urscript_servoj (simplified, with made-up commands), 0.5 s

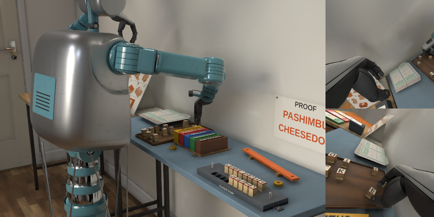R joints 88 28 -103 76 104 -35 -15, 562 -66 64, -14 10 -99, 57 82 0, 15, tips 16 26 124, 15 68 125, 6 43 74. L joints 108 58 -49 127 87 -112 63, 412 250 429, 0 0 -100, -100 0 0, 39, tips 15 -19 124, 24 -74 125, 6 -74 125. Torso joints 256. Base. Camera -729 -1403 589, 61 75 -24, 77 -64 -3
right: servoj([1.5404, 0.4943, -1.7965, 1.3250, 1.8164, -0.6086, -0.2635])
right: rq_move(216)
right: set_thumb([0.016, 0.026, 0.124])
right: set_index([0.015, 0.068, 0.125])
right: set_middle([0.006, 0.043, 0.074])
left: servoj([1.8795, 1.0088, -0.8502, 2.2205, 1.5244, -1.9496, 1.1069])
left: rq_move(150)
left: set_thumb([0.015, -0.019, 0.124])
left: set_index([0.024, -0.074, 0.125])
left: set_middle([0.006, -0.074, 0.125])
set_torso([0.256])
set_base([0.000, 0.000, 0.0000])

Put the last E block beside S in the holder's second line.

right: servoj([1.4936, 0.4591, -1.7953, 1.2832, 1.7971, -0.5809, -0.2721])
right: set_index([0.016, 0.068, 0.125])
right: set_middle([0.006, 0.043, 0.075])
left: set_index([0.024, -0.073, 0.126])
